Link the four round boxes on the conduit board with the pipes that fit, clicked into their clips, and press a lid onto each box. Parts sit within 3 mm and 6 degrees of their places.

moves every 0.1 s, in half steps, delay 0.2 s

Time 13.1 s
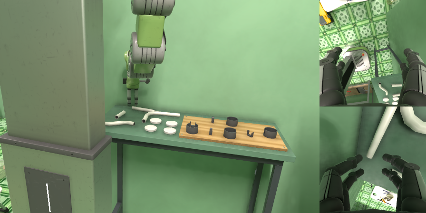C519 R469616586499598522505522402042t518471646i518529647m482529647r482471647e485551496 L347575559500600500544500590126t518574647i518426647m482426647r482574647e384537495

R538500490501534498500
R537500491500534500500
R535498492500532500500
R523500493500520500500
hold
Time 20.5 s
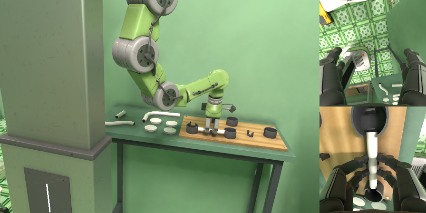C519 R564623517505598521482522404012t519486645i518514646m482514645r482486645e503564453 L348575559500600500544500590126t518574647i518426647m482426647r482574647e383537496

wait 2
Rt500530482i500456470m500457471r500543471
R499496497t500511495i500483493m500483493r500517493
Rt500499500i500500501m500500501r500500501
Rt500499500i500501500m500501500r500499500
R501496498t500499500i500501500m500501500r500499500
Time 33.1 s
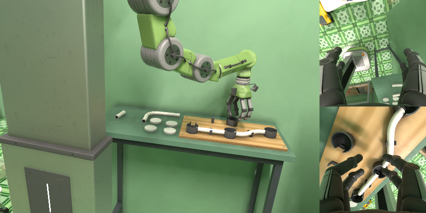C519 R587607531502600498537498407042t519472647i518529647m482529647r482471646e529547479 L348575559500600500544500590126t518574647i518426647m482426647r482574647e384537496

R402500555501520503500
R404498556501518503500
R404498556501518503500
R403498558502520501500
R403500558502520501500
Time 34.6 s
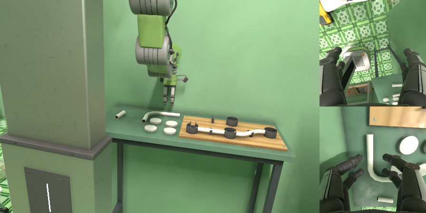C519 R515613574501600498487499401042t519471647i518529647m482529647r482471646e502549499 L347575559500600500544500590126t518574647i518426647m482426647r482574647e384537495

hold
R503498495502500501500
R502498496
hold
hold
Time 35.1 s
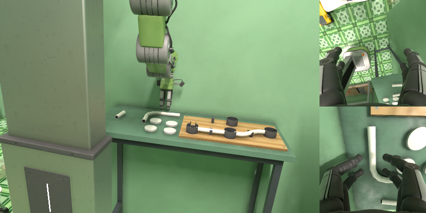C519 R513616575500600499486499401042t519471647i518529647m482529647r482471646e502549499 L348575559500600500544500590126t518574647i518426647m482426647r482574647e384537495

R504498497
hold
R504498497
hold
hold
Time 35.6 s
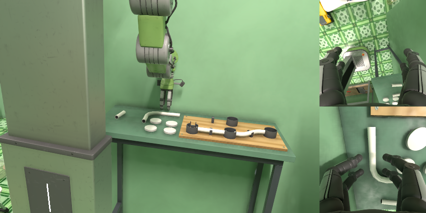C519 R513616575500600499486499401042t519471647i518529647m482529647r482471646e502549499 L347575559500600500544500590126t518574647i518426647m482426647r482574647e384537495

hold
R501520498t500505500i500495500m500495500r500505500
R501542498502500501500
R499548497t500506500i500494500
R501540498t500506500i500494500m500495500r500505500
R502528496t500505500i500494500m500495500r500505500
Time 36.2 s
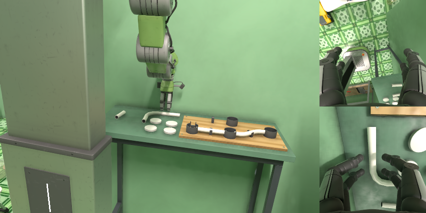C519 R514623575500600500486500401032t519476647i518524647m482525646r482475646e502550499 L347575559500600500544500590126t518574647i518426647m482426647r482574647e384537495

R502516496t500505500i500494500m500495500
Rt500505500i500494500m500495500r500505500
Rt500505500i500494500m500495500r500504500
Rt500505500i500494500m500495500r500504500
R501500498t500500499i500499499m500495500r500505500
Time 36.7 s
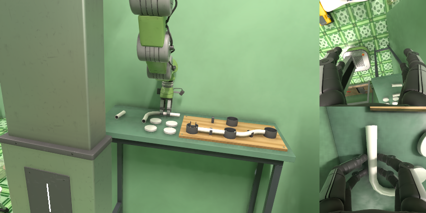C519 R514627575500600500486500401018t519483647i518517647m482518647r482482646e502551500 L347575559500600500544500590126t518574647i518426647m482426647r482574647e384537495

Rm500499500
Rt500504499i500495499m500498500r500501500
Rt500520492i500473488m500476489r500523489
R499496497t500534481i500454470m500457471r500542472
R499478497t500542470i500445452m500447454r500551456
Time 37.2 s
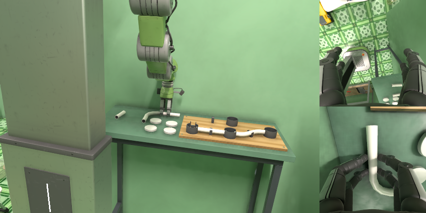C519 R514627575500600500486500401017t519484647i518517647m482517647r482484647e502551500 L347575559500600500544500590126t518574647i518426647m482426647r482574647e384537495

R502452496i500446453m500449456r500550457
R506424496t499540471r500549458
R515410492t499539472r500549459
R544418483r500549460
R574438471498502499500
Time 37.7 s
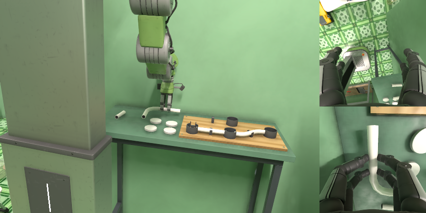C519 R514616575500600501486501401012t519487646i518515647m482514646r482487645e502550498 L347575559500600500544500590126t518574647i518426647m482426647r482574647e384537495

R596466462
R604488459499502502500
R608498457499504502500
R608498457e544488488
R607498458
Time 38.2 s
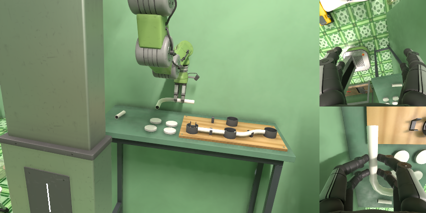C519 R539605566499600501484501401012t518487646i518515647m482515646r482487645e512548493 L348575559500600500544500590126t518574647i518426647m482426647r482574647e384537495

R607498458498502499500
R604504459
R597512460501502498500
R573528469501502498500
R545542480
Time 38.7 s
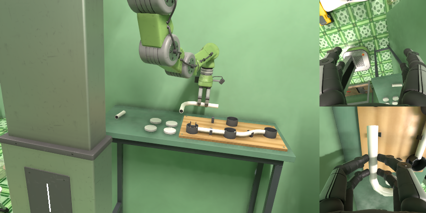C519 R564606556499600500483500402012t518487646i518515647m482515646r482487645e524545491 L348575559500600500544500590126t518574647i518426647m482426647r482574647e384537495

R520530490
hold
hold
R496498498
Rt500538473m500449455
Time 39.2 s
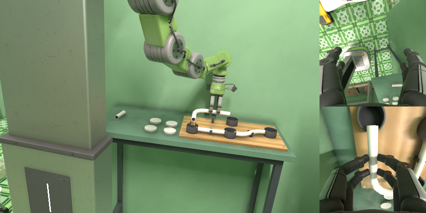C519 R573612553500600500482500402012t518487646i518515647m482515646r482487645e527546491 L348575559500600500544500590126t518574647i518426647m482426647r482574647e384537495

hold
hold
R498498499
R496498498
hold
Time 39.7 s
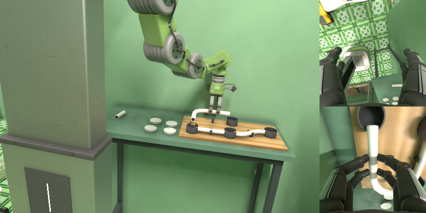C519 R573612553500600500482500402012t519487646i518515647m482514646r482487645e527546491 L348575559500600500544500590126t518574647i518426647m482426647r482574647e384537495

hold
hold
R501506498498500499500
R502516501496498498500
R502524501
R500528500
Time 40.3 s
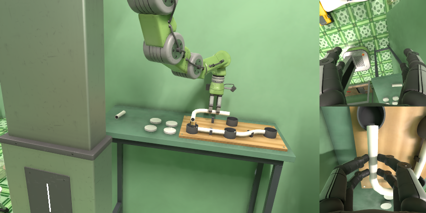C519 R573614553500600499482499402012t519487646i518515647m482514646r482487645e527545491 L348575559500600500544500590126t518574647i518426647m482426647r482574647e384537495

R499526497
R497526496
R499522497
R501520498
R499520497
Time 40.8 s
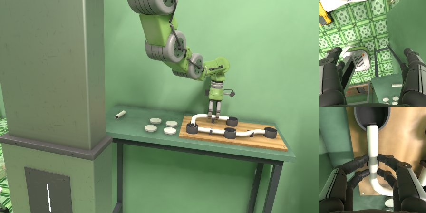C519 R573621553500600498483498401012t519487646i518515647m482514646r482487645e528546492 L348575559500600500544500590126t518574647i518426647m482426647r482574647e384537495

R499518497
R499524497
R499526497
R499526497t500539472m500449457r500549459
R499524497
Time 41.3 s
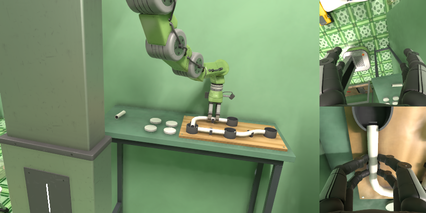C519 R573623553501600499483499402012t519487645i518515647m482515645r482487645e529545493 L347575558500600500544500590126t518574647i518426647m482426647r482574647e384537496

R499514497
R499504497
R499496497
R499492497
R499490497
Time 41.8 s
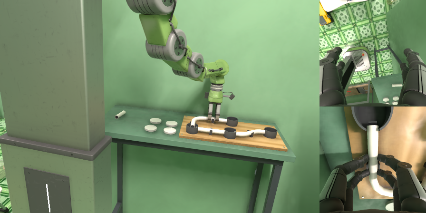C519 R573623553501600498483498401012t519487645i518515647m482515646r482487645e528546493 L348575559500600500544500590126t518574647i518426647m482426647r482574647e384537496

hold
hold
hold
R498494499t500531481i500455469m500458471r500541472
Rt500512495i500482493m500483493r500516493
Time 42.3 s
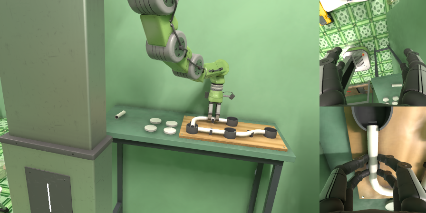C519 R573623553501600498483498401012t519487645i518515647m482514646r482487645e528547492 L348575559500600500544500590126t518574647i518426647m482426647r482574647e384537495

R499496497t500499500i500500501m500500501r500500501
Rt500499500i500501500m500501500r500499500
R499494497t500499499i500501499m500501499r500499499
R499488497t500498499i500501499m500501499r500499499
R497466488t500494500i500506500m500505500r500495500
R494446475t500488501i500512500m500511501r500488501
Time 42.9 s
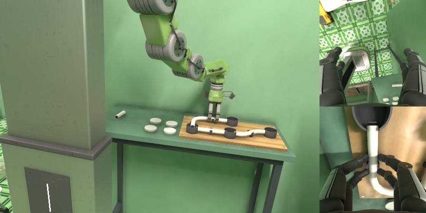C519 R573622553501600499483499401017t519485646i518517647m482517646r482484645e528546492 L348575559500600500544500590126t518574647i518426647m482426647r482574647e384537495

R490440446t500488501i500512500m500512501r500487501
R485448421501500503500m500509500
R484464419501500503500
R488480434t500498500
R494492462
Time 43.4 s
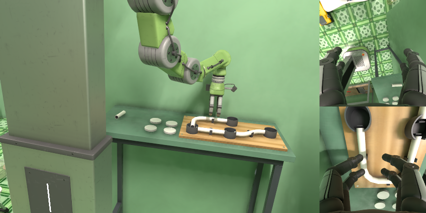C519 R571609541501600500483501402042t519471646i518529647m482528647r482472646e521551479 L348575559500600500544500590126t518574647i518426647m482426647r482574647e384537495

R498500486
hold
hold
R499498497
hold
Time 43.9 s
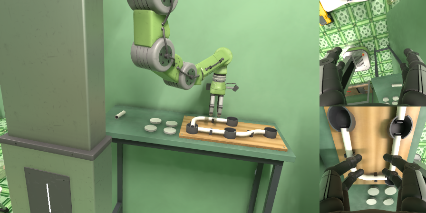C519 R570607535500600500483500401044t519470646i518530647m482530646r482471646e520552476 L348575559500600500544500590126t518574647i518426647m482426647r482574647e384537495

R498498495
R498498495
hold
hold
B500499500
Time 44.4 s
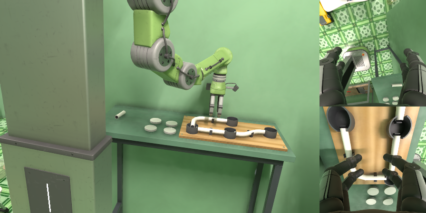C519 R570607534500600500483500401044t519470646i518530647m482530646r482471646e520552476 L348575559500600500544500590126t518574647i518426647m482426647r482574647e384537495

B503491496
B508477489
B513464483
R516508499 B515457481
B514457481
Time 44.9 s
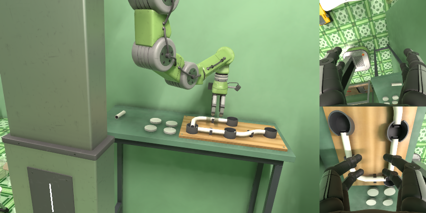C519 R576606532501600500481500402044t519470646i518530647m482530646r482471646e530552475 L355576561501600500545500589126t518574647i518426647m482426647r482574647e394537498

B511466485
B506483492
hold
hold
hold
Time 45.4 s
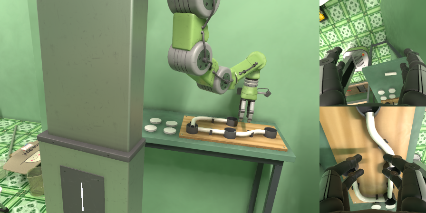C519 R603609526499600500476499403044t519470646i518530647m482530646r482471646e546552471 L384574567498600500550501587126t518574647i518426647m482426647r482574647e412537501

hold
hold
hold
hold
hold
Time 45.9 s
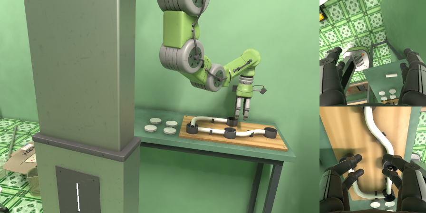C519 R599607526500600499476499403044t519470646i518530647m482530646r482471646e546552472 L380575567500600500550500587126t518574647i518426647m482426647r482574647e411537501

hold
R467494504t499499500i500501499m500502500r500498500
R441498511500498500500t499493500i500507499m500507500r500492500
R421502517t500488500i500512500m500513500r500487500
R406502519500498500500t500488500i500511500
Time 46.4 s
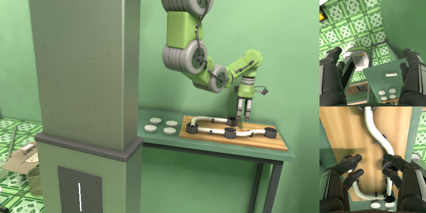C519 R595607527500600500476500403045t519470646i518531647m482530646r482470646e543553471 L380575567500600500550500587126t518574647i518426647m482426647r482574647e411537501

R396502521500496500500t500493500
R392500521
R391500523501498503500i500502500
R391500523501496503500i500501500
R391502523
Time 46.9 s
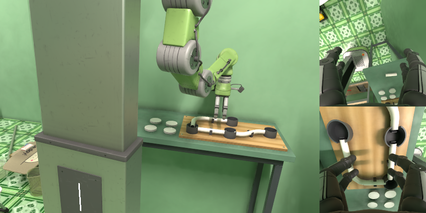C519 R569607533501600500479500402069t518457646i518542646m482542646r482458646e530557466 L380575567500600500550500587126t518574647i518426647m482426647r482574647e411537501

R394502522500496500500
R394500522
R392502521501498503500
R392506521501496503500
R399514520
